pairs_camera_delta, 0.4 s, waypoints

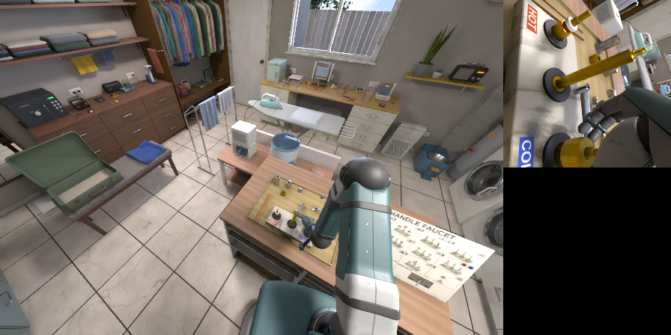R 305 331 886, 34 61 72, -20 -70 69, 47, tips 15 16 124, 24 78 125, 6 78 126. Base. Camera 941, 0 -70 -71

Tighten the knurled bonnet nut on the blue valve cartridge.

position x=+0 y=+0 z=+0 rotation rx=+0.1 ry=+0.0 rz=-0.2 grip=-10 thumb thumb_x=+0 thumb_y=+5 thumb_z=+0 index index_x=+0 index_y=-5 index_z=+0 middle middle_x=+0 middle_y=-5 middle_z=+0 | base forward=+0 left=+0 turn_left=+0.0
